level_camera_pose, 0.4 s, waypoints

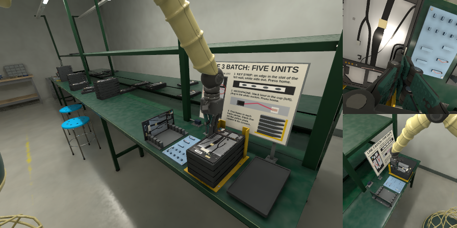R 144 371 628, -1 100 0, -67 0 75, 1. Camera 503, -4 41 91, 100 9 0
R536593407499600500433500575001

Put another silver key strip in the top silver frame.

R536595407499600500433500575000
